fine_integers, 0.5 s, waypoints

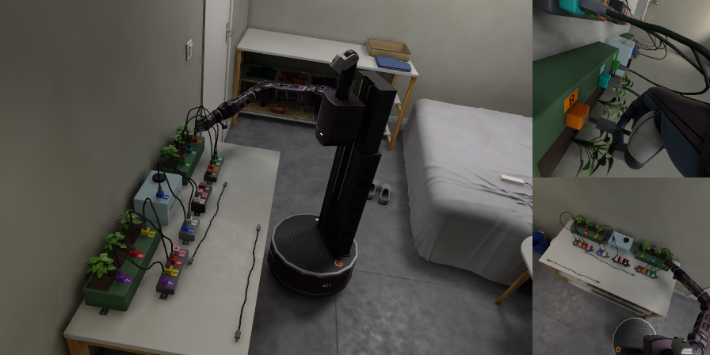R 708 -140 141, 90 -16 -40, 22 97 11, 0, tips 15 28 90, 16 42 91, 6 38 53, -8 36 47, -18 35 42. Base. Camera 858 1567 1075, -25 -78 -57, -97 23 12
70831,-13989,14103,2934,19553,-349,0,1465,2773,9031,1614,4180,9135,562,3756,5251,-844,3630,4679,-1830,3525,4233,0,0,0

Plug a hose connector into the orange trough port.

70928,-14034,13544,2999,19666,-286,0,1666,4552,8031,2013,2585,7838,561,3761,5248,-854,3618,4654,-1773,3455,4290,4,-23,1
